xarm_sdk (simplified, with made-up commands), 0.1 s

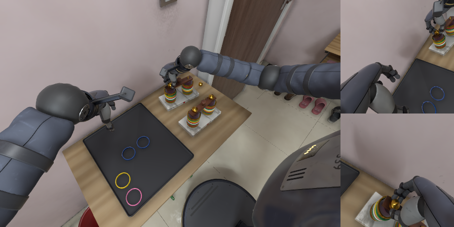R 622 -111 131, 0 1 -100, 100 -8 0, 17, tips 14 30 124, 24 62 125, 6 61 125, -10 42 56, -22 41 51. L 539 199 253, 0 0 -100, -90 43 0, 64, tips 15 -7 124, 24 -86 126, 6 -86 126, -10 -40 66, -21 -38 59. Base. Camera 209 222 645, 45 -35 -82, -65 -76 -3
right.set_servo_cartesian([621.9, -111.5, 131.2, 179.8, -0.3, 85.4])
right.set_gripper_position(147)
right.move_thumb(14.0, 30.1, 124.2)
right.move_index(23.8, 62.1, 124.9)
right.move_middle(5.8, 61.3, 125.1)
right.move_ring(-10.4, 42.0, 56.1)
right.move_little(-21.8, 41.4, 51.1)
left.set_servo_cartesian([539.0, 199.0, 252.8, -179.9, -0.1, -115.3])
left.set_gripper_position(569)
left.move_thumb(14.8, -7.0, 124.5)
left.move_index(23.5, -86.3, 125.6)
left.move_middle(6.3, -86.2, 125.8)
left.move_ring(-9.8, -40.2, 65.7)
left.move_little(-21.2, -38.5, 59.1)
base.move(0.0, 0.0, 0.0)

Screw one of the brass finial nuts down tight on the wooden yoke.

right.set_servo_cartesian([623.4, -111.2, 131.2, 179.8, 0.2, 67.4])
right.set_gripper_position(15)
right.move_thumb(16.5, 44.3, 120.0)
right.move_index(22.7, 56.0, 123.0)
right.move_middle(5.6, 55.3, 122.7)
right.move_ring(-10.6, 42.2, 55.9)
right.move_little(-21.3, 41.4, 50.9)
left.set_servo_cartesian([539.5, 199.2, 252.2, -179.9, -0.1, -115.3])
left.set_gripper_position(568)
left.move_thumb(14.4, -7.3, 124.5)
left.move_index(23.5, -86.5, 125.6)
left.move_middle(6.3, -86.4, 125.8)
left.move_ring(-10.2, -40.2, 65.3)
left.move_little(-20.4, -38.6, 58.3)
